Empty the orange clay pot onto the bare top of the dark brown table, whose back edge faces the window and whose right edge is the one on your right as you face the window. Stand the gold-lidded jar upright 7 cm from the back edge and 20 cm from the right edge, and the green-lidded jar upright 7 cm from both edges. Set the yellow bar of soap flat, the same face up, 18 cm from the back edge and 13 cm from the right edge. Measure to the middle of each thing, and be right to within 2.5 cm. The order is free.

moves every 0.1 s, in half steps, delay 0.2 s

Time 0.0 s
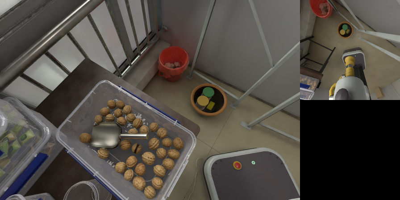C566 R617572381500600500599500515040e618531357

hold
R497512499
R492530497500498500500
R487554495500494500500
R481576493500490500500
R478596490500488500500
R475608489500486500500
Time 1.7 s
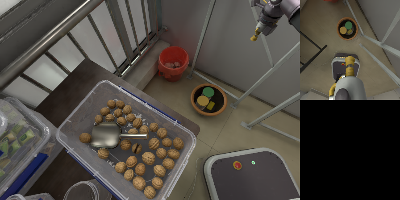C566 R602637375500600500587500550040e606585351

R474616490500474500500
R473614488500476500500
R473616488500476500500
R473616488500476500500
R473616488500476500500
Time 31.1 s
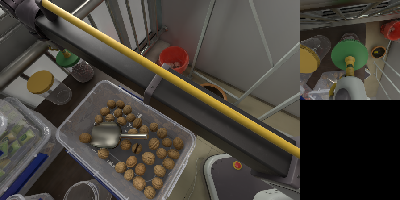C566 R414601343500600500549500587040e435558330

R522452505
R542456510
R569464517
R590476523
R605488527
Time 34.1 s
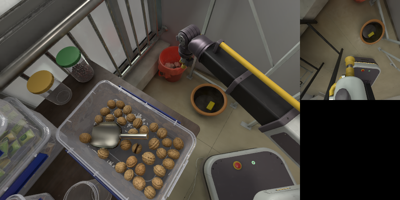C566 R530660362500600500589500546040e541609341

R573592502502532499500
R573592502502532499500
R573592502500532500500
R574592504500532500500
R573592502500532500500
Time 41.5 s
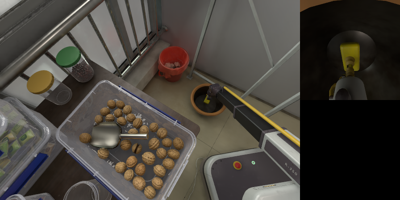C566 R598804379500600500592500462000e601742359

R500454500e500454500
R501454502e501454502
R500456500e500456500
R500456500e500456500
R500454500e500454500
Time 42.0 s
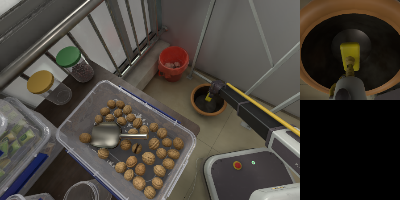C566 R598792379500600500592500462000e601730359

R500452500e499450503
R500456500e500456500
R500456500e500456500
R500454500e500454500
R500456500e500456500
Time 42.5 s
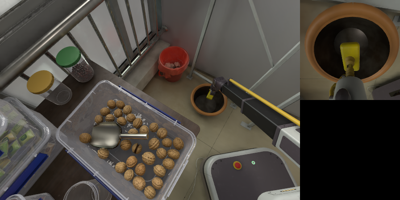C566 R598781379500600500592500462000e601718359

R500466500e498464501
R500478500e501476502
hold
hold
hold
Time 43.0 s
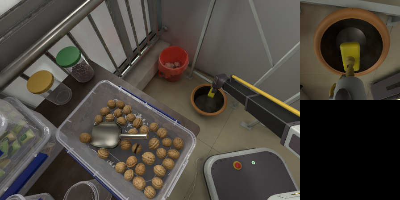C566 R598772379500600500592500462000e601709359

hold
hold
R500476500
R497452499
R490424498
R484408498
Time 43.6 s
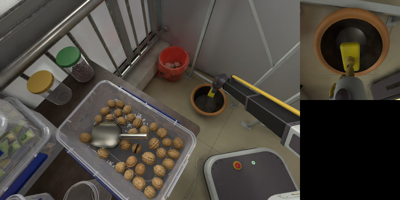C566 R598771379500600500592500462000e601708359

R476394495
R467390495
R457392493
R453394493
R446396492
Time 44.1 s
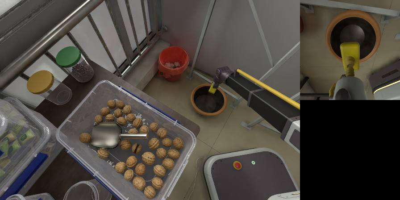C566 R593748378500600500592500462000e597687357

R441398491
R437400491
R434402490
R430404490
R427406489
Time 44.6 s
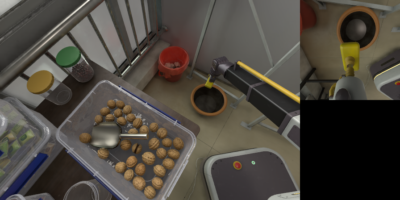C566 R579722376500600500592500462000e585663354

R427408489
R427408489
R427406489
R427408489
R427408489
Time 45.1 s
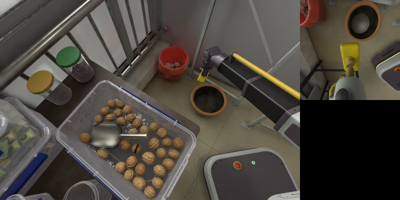C566 R561698373500600500592500462000e570642351

R427406489
R426406487
R426408487
R427408489
R427408489
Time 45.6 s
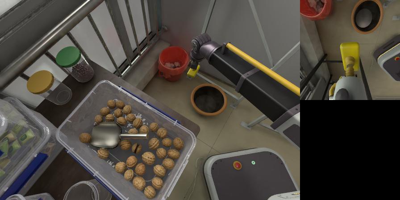C566 R543675370500600500592500462000e554622348

R427406489
R427408489
R427408489
R427408489
R427406489
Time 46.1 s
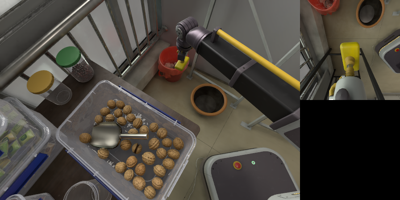C566 R524651367500600500592500462000e538602346

R427406489
R427408489
R426408487
R426408487
R424408488
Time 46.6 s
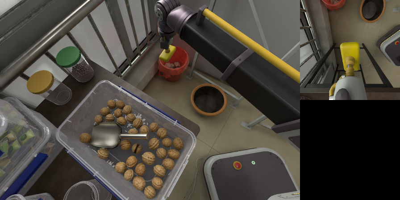C566 R506628364500600500592500462000e521581344

R424412486
R423414480
R423420476
R424430473
R424440468
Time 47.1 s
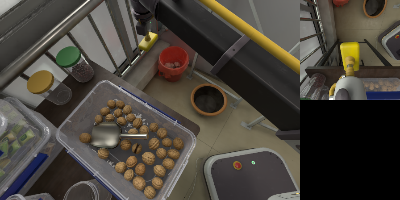C566 R486605360500600500592500462000e503561342

R427450465
R431464459
R433476454
R431488444
R427494436
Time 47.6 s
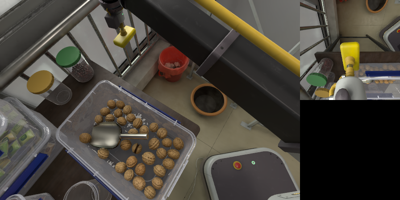C566 R470592353500600500592500462000e486548335

R419498427
R414500422
R414500422
R416502426
R424506434
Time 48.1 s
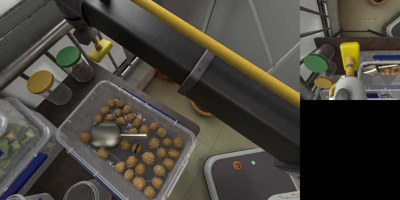C566 R449589335500600500592500462000e468547321

R434512442
R450528452
R462546465
R477568478
R485584487
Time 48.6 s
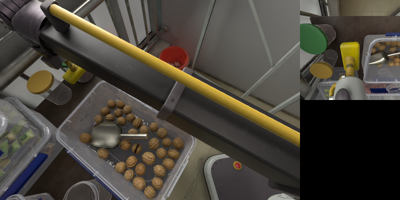C566 R431592319500600500592500462000e452549307

R496598495
R499602498
R500594500
R500580500
R500560500
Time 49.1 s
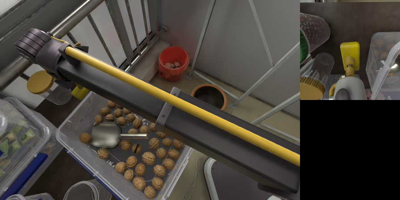C566 R427611315500600500592500462000e449568304

R500544500
R500530500
R500520500
R503508501
hold
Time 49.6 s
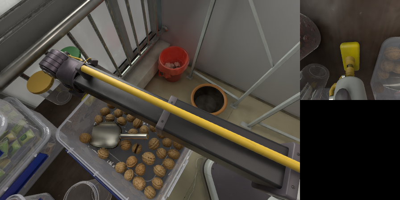C566 R427629315500600500592500462000e449582303

R501506502
R500506500
hold
R500504500500500500530
R500496500
R500494500
hold
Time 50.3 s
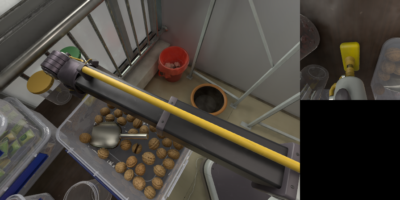C566 R427629315500600500592500462000e449582303

hold
hold
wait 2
R500482500
R500462500
R500438500
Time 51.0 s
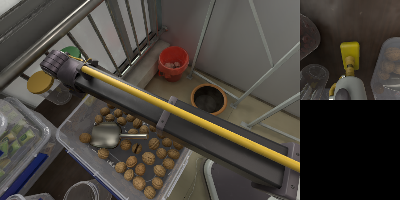C566 R427629315500600500592500462040e449582303

R500424500
R500406500
R502394499
R500390500
R501392502
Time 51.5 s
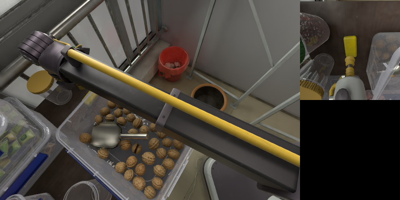C566 R427610315500600500592500462040e449568303

R501406502
R500418500
R500432500
R500448500
R500470500
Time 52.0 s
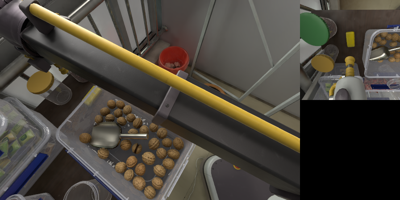C566 R427586315500600500592500462040e449545304

hold
hold
hold
hold
hold
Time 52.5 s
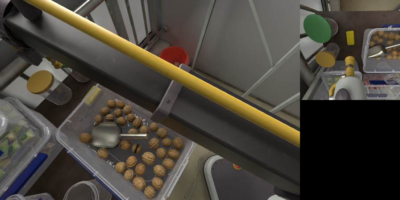C566 R427581315500600500592500462040e449539304

hold
hold
hold
hold
hold
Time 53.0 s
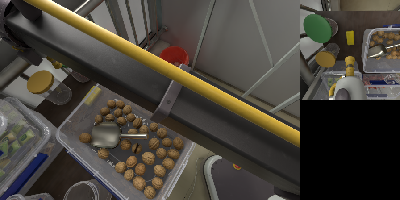C566 R427581315500600500592500462040e449539304

done
